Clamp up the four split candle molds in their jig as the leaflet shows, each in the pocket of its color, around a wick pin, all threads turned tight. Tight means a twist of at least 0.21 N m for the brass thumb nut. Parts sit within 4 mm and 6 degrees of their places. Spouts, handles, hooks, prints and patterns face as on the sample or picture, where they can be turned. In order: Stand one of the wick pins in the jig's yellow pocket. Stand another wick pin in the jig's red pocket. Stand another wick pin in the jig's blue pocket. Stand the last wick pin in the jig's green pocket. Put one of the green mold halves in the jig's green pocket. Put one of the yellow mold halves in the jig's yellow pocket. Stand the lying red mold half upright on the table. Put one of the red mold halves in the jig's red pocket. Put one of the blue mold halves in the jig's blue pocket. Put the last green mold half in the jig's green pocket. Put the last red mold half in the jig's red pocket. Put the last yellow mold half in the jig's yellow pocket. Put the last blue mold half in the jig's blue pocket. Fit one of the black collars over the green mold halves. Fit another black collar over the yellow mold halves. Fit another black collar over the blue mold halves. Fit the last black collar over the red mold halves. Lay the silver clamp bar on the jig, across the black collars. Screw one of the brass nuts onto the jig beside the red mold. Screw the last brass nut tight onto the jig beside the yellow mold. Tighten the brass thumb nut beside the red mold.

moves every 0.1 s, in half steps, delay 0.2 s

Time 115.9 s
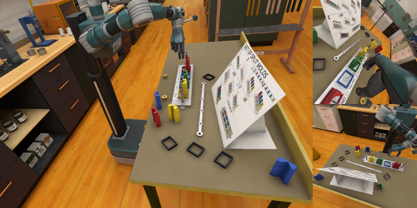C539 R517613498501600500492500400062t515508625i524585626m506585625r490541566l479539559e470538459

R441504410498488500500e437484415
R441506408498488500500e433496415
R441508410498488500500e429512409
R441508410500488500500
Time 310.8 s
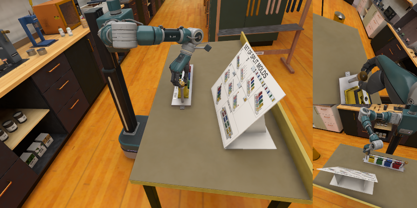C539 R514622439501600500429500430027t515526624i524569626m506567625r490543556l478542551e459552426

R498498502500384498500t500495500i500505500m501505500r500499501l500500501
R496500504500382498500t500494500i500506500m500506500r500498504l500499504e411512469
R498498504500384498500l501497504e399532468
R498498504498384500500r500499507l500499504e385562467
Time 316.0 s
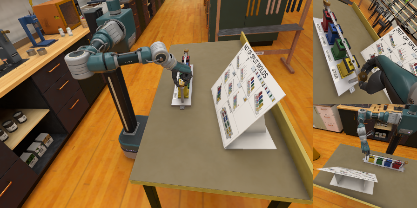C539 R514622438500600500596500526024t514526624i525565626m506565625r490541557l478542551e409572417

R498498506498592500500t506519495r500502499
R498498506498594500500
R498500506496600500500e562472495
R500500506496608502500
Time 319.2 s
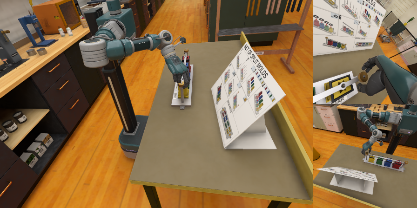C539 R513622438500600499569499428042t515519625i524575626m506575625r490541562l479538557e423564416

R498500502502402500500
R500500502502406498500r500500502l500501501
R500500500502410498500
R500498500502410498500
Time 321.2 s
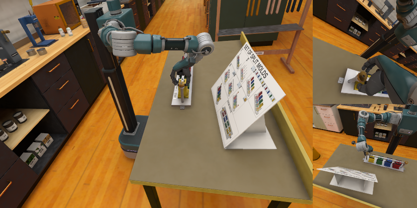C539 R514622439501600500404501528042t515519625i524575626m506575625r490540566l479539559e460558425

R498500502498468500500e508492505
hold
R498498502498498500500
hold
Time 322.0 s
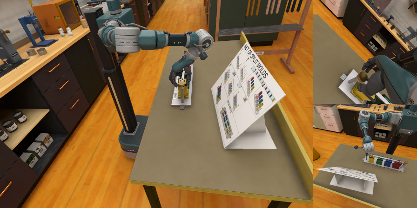C539 R513622438501600499400501499036t515521625i524572626m506573625r490540566l479539559e461557426

R500500502500532500500t500500499i500497499m500495500
R500500502500548500500t501509497i499492497m500497498
R498500504500564500500t502520494i498487496m500493496r500500497l500500498
R498500504500582498500t504529490i497483495m500488494e475510486
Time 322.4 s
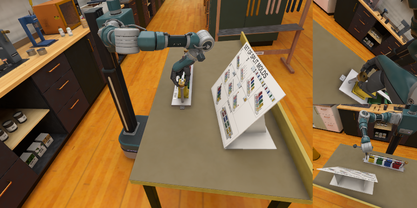C539 R513622438500600499402501520025t515526625i525566626m506566626r490540566l479539559e461558426

R498498502500598498500t504530489i497483494m499487494r500500497l501500497
R498498502500608500500m499488495r500500497e444510476
R498498502500612500500i496483494l501501498
R498498504500612500500r500500497l500500498e420510474
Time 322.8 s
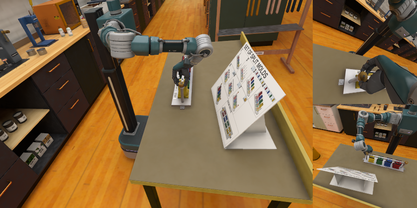C539 R513623438500600499434501575022t514527624i525565626m506565625r491540562l479539556e453560422

R498498504500610498500t505529489l500500498
R500498504500610500500r499500497l500500498
R500498504500610500500
R498498504500612500500t505529489r500501498l500501498e397518492
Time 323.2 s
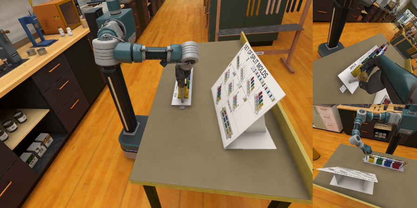C539 R513623438500600499504501600023t514527624i524565626m506565625r490540559l479540554e436563417

R498498502500612498500
R500498504500606498500
R500498504500600498500r499501499l500501499
R500498504500594500500
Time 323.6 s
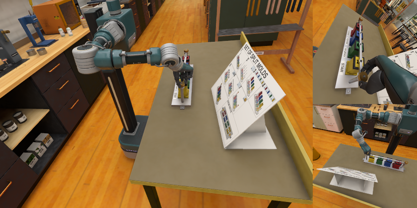C539 R513623438500600499572501570023t514527624i524565626m506565625r491541557l479541552e416568416

R500498504500592500500
R500498504500588500500t506529489r500502499
R500498502500580500500
R500498502498566500500
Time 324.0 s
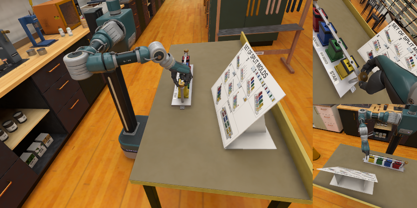C539 R513622438501600500599499514023t514527624i524565626m506565625r490542556l478542551e408572417

R500498502498542500500
hold
hold
hold
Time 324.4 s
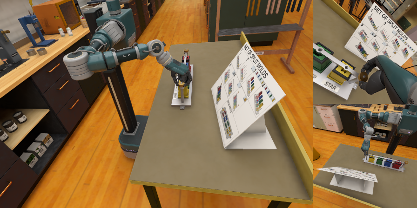C539 R513622438501600500598499482023t514527624i524565626m506565625r490543556l478542551e409572417

R500498504498532502500t507533487i498482494m500487495
R500498504500558502500t507535485i497480493m500486494
R500498504500550500500t507536485m500485494
Rm500485493
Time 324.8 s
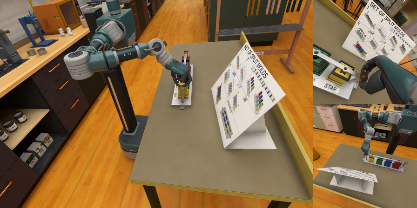C539 R513622438501600500593499464022t513527624i524564626m506565625r490543556l478542551e412570416

Rt510536485
R500498502498500502500
hold
R500498504498518502500
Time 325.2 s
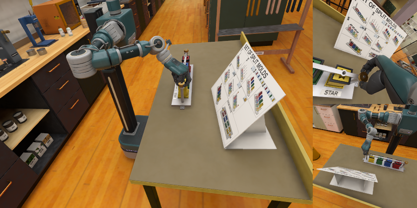C539 R514622438502600500590498456022t513527624i524564626m506565625r490543556l478542551e413570416

R500498504500546502500e538474499
R500498504500554502500
R500498504498534502500
hold
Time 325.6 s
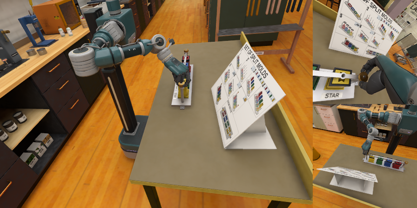C539 R514622438502600500577499437022t512527624i524564626m506565625r490543556l478542551e419566416

Rt512536485m499484493
hold
R498498502500502502500
R498498502500510502500
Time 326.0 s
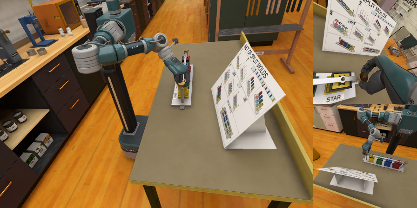C539 R514622438502600500574499433022t512527624i524564626m506565625r490543556l478542551e420566416

R498498502498518502500
R500498502498522502500
R500498502498522502500
R498498502500516502500
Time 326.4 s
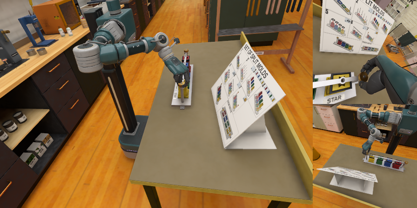C539 R514622438502600500568499427022t513527624i524564626m506565625r490543556l478542551e423564416

Rt512536484
hold
hold
R500498504498532502500
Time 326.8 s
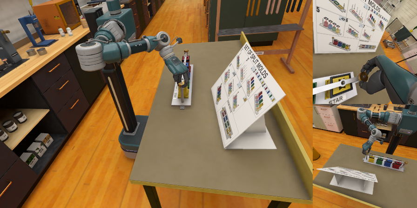C539 R514622438502600500563499422022t514528624i524564626m506565625r490543556l478542551e425564416

R500498504498558502500
R500498504498550502500t511535485i497478492
hold
R498498502500506502500
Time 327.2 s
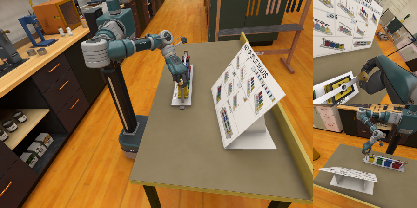C539 R514622438502600499541499409022t514528624i524565626m506566625r490543556l478542551e433561417

hold
hold
R500498502500510502500
R500498502500520502500e520488504
R500498504498524502500
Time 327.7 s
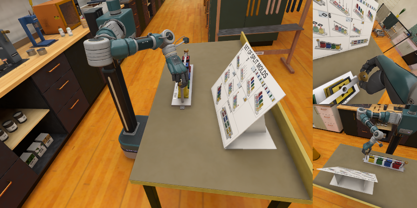C539 R514622438502600500539499408022t514528624i525564626m506566625r490543556l478542551e434561417

R500498504498524502500
Rt514536485
R498498502500508502500
hold
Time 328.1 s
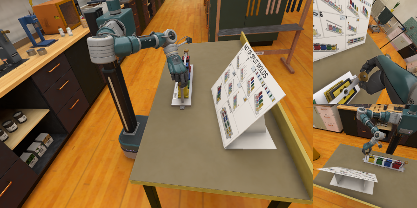C539 R514622438502600499526499403022t512528624i525564626m506566625r490543556l478542551e438559418

hold
R498498502500512502500t515536484m499483492
R498498502500520502500
R500498502500524502500
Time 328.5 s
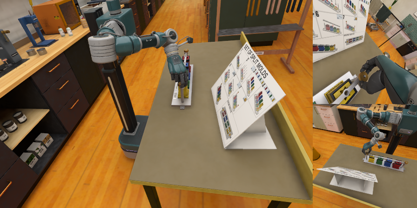C539 R514622438502600500525499403022t513528624i526564626m506566625r490543556l478542551e438559418

R500498502498524502500
Rt516536484m500483493
hold
R498498502500504502500i495478492
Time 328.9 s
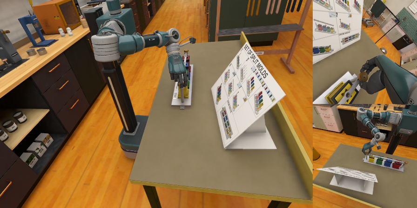C539 R514622438502600499510499401022t513528624i526564626m505566625r490543556l478542551e442558419

hold
hold
R498498502500510500500
R498498502500520500500
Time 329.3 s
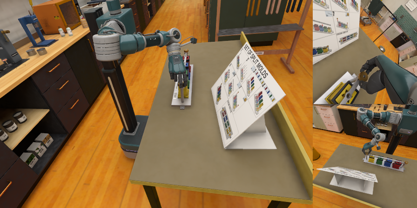C539 R514622438501600499509499400022t513528624i526564626m505566625r490543556l478542551e442558419

R500498502500524500500t517536484i494478491
R500498502500524500500
R498498502500516500500
hold
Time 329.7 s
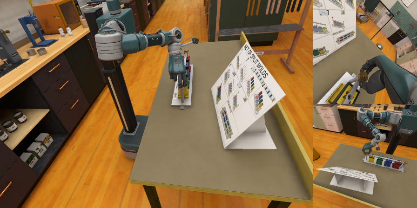C539 R514622438502600499499499400022t514528624i525564626m505566625r490543556l478542551e445558420

hold
Rt490525488i498483493m501485493
Rt488503500m501490495
R495496516
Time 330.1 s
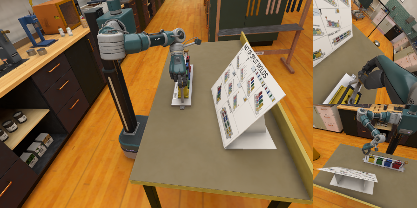C539 R514623437502600499493499400000t531557613i522558624m505560623r490543556l478542551e446558420

hold
hold
R495492512t491497502i498488495m500491496e502492504
R495488514t489484507i500499499m500500499r500498503l501499503
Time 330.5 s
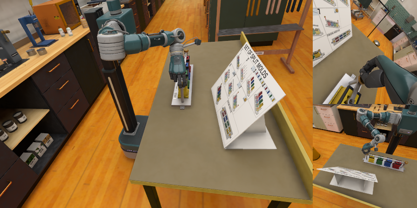C539 R514623437502600499493499400000t530557614i523559625m506561624r490543556l478542551e446558420

R495482514t487468510i500511500m500510501r500497506l501497505
R495476512500496502500t487467510i501514500m500513501r500498509l500498504
R495480508500476502500t487464508i500514501m500511501
R498484500500452500500t492476503i500508501m500506501r500500504l500500502
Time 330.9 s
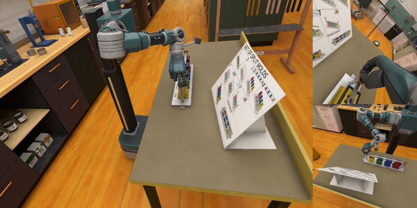C539 R514620438502600499493499400010t522542620i523566625m506568624r490540560l479539555e446556420

R498490496500428500500t497492500i500502500m500501500
R498494498500414500500t501501500
R498498502500408500500t502505500l501500502
R498498504500406500500
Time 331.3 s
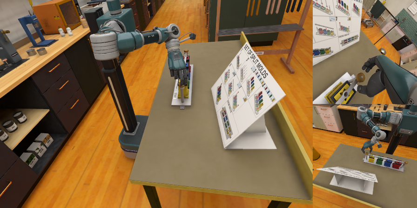C539 R514618438501600499529499404046t513515624i524576625m506576625r490540566l478539557e433559417

R498498504500404500500
R498498504500408498500l500500501
R498498502500424498500
R500500502500444498500
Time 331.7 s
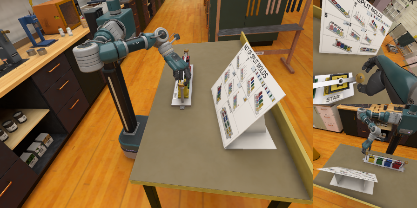C539 R513617438500600499581500442042t515519625i524575625m506575625r490540566l479539559e416568416

R500510504502468500500
R498520504
R498524502
R498522502
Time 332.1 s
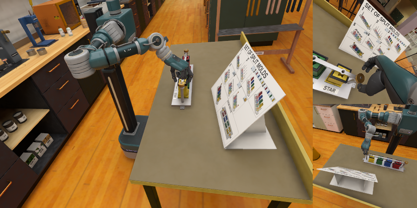C539 R514619438500600500596500472041t515519625i524575625m506575625r490540566l479539559e411571416

hold
R498504504
hold
hold
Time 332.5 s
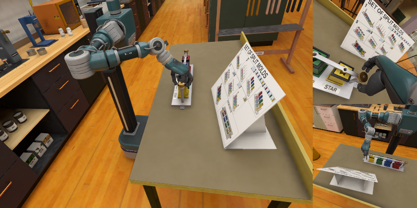C539 R514622438500600500596500472041t515519625i524575625m506575625r490540566l479539559e411571416

R498498502
hold
hold
R500498500
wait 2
R498498502
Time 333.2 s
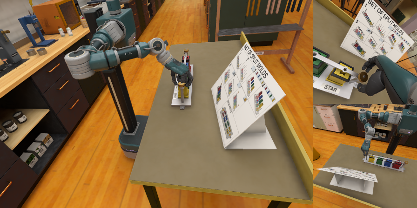C539 R514622438500600500596500472041t515519625i524575625m506575625r490540566l479539559e411571416

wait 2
Rt500505500i500496500m500495500
hold
Rt500505500i500496500m500495500
Rt500505500i500496500m500495500
Rt500505499i500496500m500495500
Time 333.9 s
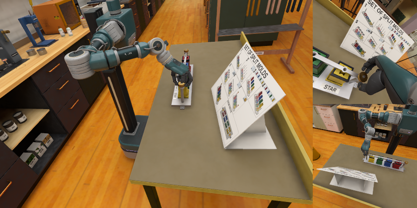C539 R514622438500600500596500472033t515523625i524571625m506570625r490540566l479539559e411571416

Rt500500499i500496500m500495500
Ri500496500m500495500
Ri500496500m500501500
Ri500495500m500501500
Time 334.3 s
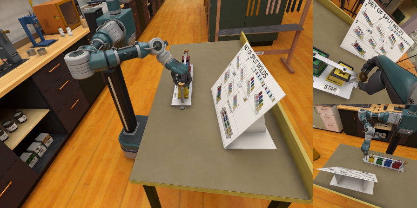C539 R514622438501600500596500472028t515524624i524567625m506566626r490540566l479539559e411571416

Rt501512498i499496499m500494498r500500499l500500499
Rt502523494i498491497m500488496r500500497l501500497
hold
Rt502523493i499489496m499488495r500500497l501501497
Rr500500497l501500498
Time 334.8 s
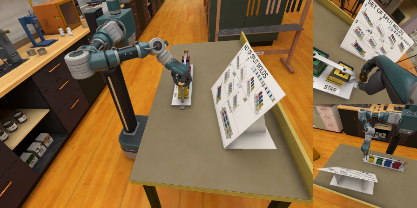C539 R514622438500600500596500472024t515526624i523565625m506565625r490540564l479539558e411571416

Rr500500497l500500498
Rr500500497l500500498
hold
R498498502500504498500r500501497l500501498
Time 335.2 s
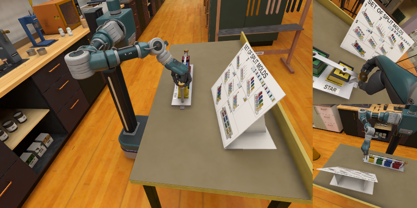C539 R514622438500600500596500472023t516526624i524565625m506564625r490540560l479540554e411571416

R498498504498530498500
R498498504498554500500e530480500
R500498504500546500500r500501499l500501499
Rt506525491i497488496m500486494l500501499
Rt509529489i497488496m500484493r499501499l500501499
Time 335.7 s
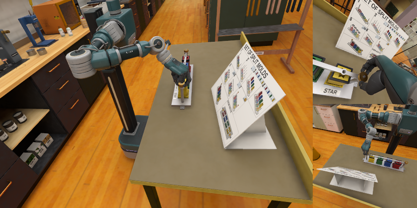C539 R514622438501600499587499451023t511527624i525564625m506565625r490541558l479541552e415568416

Rt510532487i497486495m499483492r499501499
Rt511532488
R498498500498506500500r500501499
R498498500498516500500r500501499
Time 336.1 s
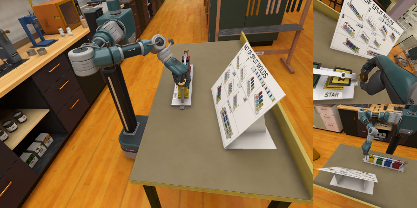C539 R514622438501600500585499448022t510527623i524564625m505565625r490542556l478542551e416568416

R498498500500522500500
R498498500500524500500t512532487i497485495
R498498500500520500500
Rt515532487
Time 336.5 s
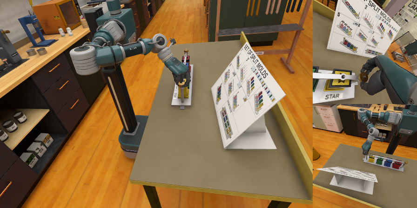C539 R514622438501600500579499438022t509527623i525563624m505565625r490543556l478542551e418567416

hold
hold
R496498500500508500500t517533487m500482492
R496498500500514500500
R498498500498516502500t518533486i496485494
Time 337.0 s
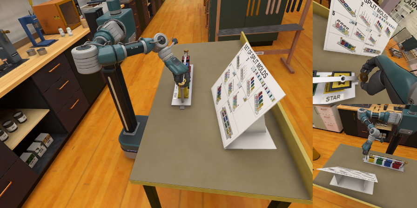C539 R514622438501600500576499435022t508527623i525563625m505565625r490543556l478542551e419566416

R498498504500514500500
R500498506500510500500i496482493m501487494
hold
hold
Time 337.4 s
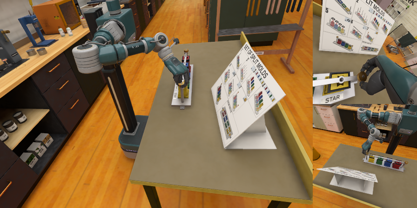C539 R513622438501600500570499429021t511527623i525565625m505562624r490543556l478542551e421566416

Rt516533486m499487494
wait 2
R502494506t509517495i497490497m500493497
R502490506t501500500i500499500m501500500
R502484506t500499500i500501500m501501500
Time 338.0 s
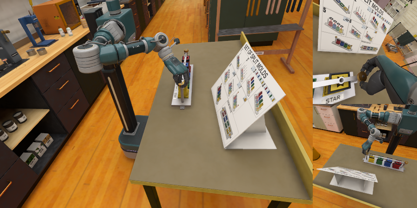C539 R513622438501600499570499428021t511527623i525565625m506562624r490543556l478542551e422565416

R501476508t501499500i500502500m500501500
R501472508t501500500i500503500m500501500
R498472506500498500500t501498500i500503500m500502500
R499470508500492500500t502493500i500508500m500509500r500500503l501498502
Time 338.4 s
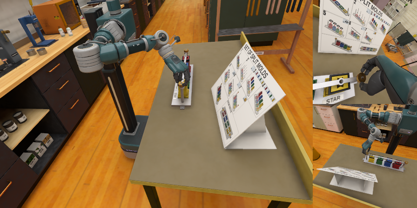C539 R514619438501600499569499428026t511525624i525567625m506564625r490543556l478542551e422565416

R502466520500482500500t503494500i499507500m500509500r500499504l501497503
R508464546500462500500m500507500r500498507l500498505
R511466569500440500500l500499504
R515476587500424500500r500501503e496492500
